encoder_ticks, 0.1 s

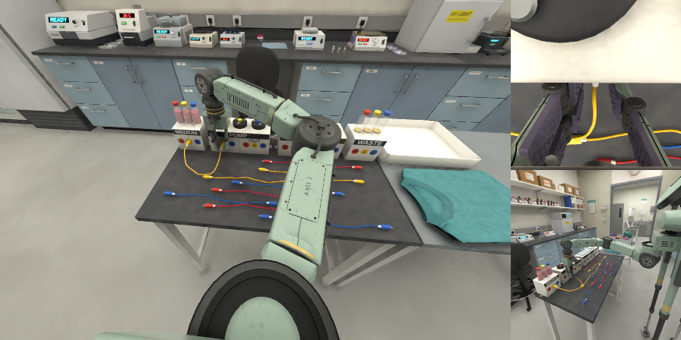R joints 22 99 -84 82 98 -97 61, 773 192 65, 0 0 -100, -1 -100 0, 24. Torso joints 580. Base. Head 5 47. Camera 235 7 509, 68 6 -73, 9 -100 0
2301,3175,1096,2981,3164,942,2746,24,580,0,0,2048,2105,2584

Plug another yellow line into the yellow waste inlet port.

2317,3184,1107,2993,3174,932,2802,24,580,0,0,2048,2105,2584
